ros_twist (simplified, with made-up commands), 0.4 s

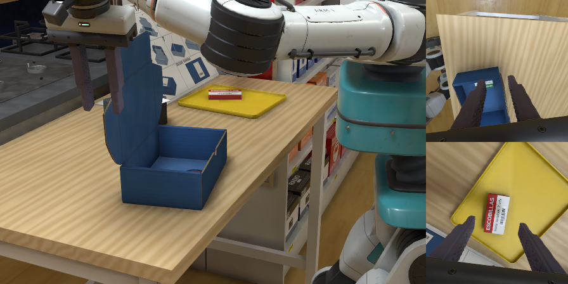R 458 -499 98, 0 0 -100, -20 98 0, 79. L 516 275 225, 3 -25 -97, 100 -1 4, 40. Base. Camera 136 1190 533, 19 -91 -36, -98 -21 -1

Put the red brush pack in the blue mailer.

right_twist: {linear: {x: 0.001, y: -0.003, z: -0.045}, angular: {x: 0.01, y: 0.00, z: 0.00}}
right_gripper: {position: 0.083}
left_twist: {linear: {x: 0.000, y: 0.000, z: 0.000}, angular: {x: 0.00, y: 0.00, z: 0.00}}
left_gripper: {position: 0.040}
cmd_vel: {linear: {x: 0.000, y: 0.000}, angular: {z: 0.000}}
